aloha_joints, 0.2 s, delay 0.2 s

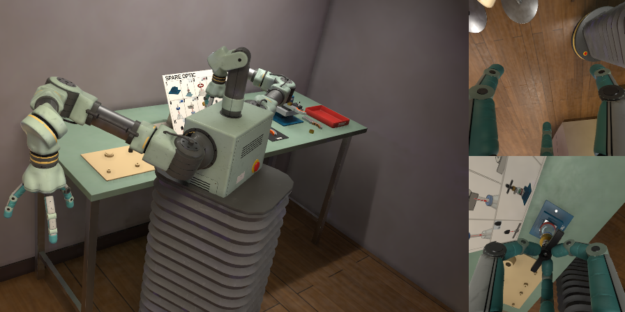R joints 108 89 -99 105 -130 120 -3, 362 -542 156, 5 -3 -100, -92 38 -6, 17, tips 0 -19 132, 13 8 131, -13 8 132. L joints 108 19 70 111 29 119 95, 187 578 257, 0 0 -100, 0 -100 0, 142, tips 0 82 147, 71 -41 147, -71 -41 147. Torso joints 382. Base. Camera -564 1287 987, 35 -82 -45, -87 -46 18
[1.885, 0.336, 1.224, 1.941, 0.506, 2.070, 1.664, 1.00, 0.000, 0.082, 0.147, 0.071, -0.041, 0.147, -0.071, -0.041, 0.147, 1.888, 1.555, -1.719, 1.831, -2.274, 2.086, -0.048, 0.12, 0.000, -0.019, 0.132, 0.013, 0.008, 0.131, -0.013, 0.008, 0.132, 0.382, 0.000, 0.000, 0.000]

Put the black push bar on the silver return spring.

[1.885, 0.336, 1.224, 1.941, 0.507, 2.070, 1.664, 1.00, 0.000, 0.082, 0.147, 0.071, -0.041, 0.147, -0.071, -0.041, 0.147, 1.865, 1.561, -1.730, 1.837, -2.256, 2.037, -0.021, 0.02, 0.000, -0.015, 0.131, 0.011, 0.006, 0.130, -0.011, 0.006, 0.130, 0.382, 0.000, 0.000, 0.000]
